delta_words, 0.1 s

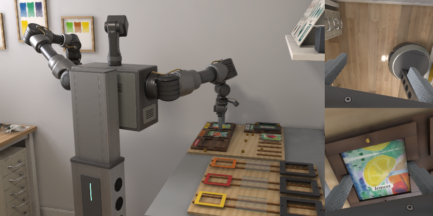R 332 614 2114, 0 100 0, -29 0 -96, 99. L -529 420 2260, 0 100 0, 89 0 -45, 110. Base. Camera 650, 0 23 97, 100 1 0

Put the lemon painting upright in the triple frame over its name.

R down 1 near 1 tipaway 0 open 10 L right 0 B500500500
